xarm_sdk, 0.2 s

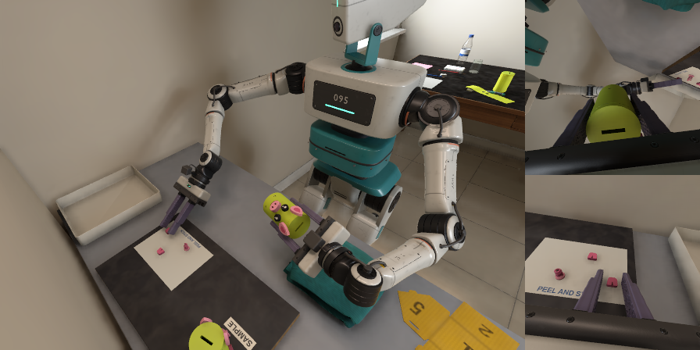R 672 -276 40, 82 3 -57, 4 -100 0, 36. L 476 66 192, -25 -96 -14, 83 -14 -55, 69. Base. Camera 848 382 715, -54 -57 -62, -70 71 -5
right.set_servo_cartesian([671.6, -276.2, 40.1, -179.9, -55.2, 2.0])
right.set_gripper_position(242)
left.set_servo_cartesian([476.1, 66.1, 191.7, -104.1, 55.6, 153.6])
left.set_gripper_position(458)
base.move(0.0, 0.0, 0.0)

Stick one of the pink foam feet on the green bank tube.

right.set_servo_cartesian([671.9, -277.6, 38.1, -180.0, -55.3, 1.9])
right.set_gripper_position(116)
left.set_servo_cartesian([476.1, 66.3, 191.5, -104.1, 55.6, 153.6])
left.set_gripper_position(432)
base.move(-0.1, 0.0, 0.0)
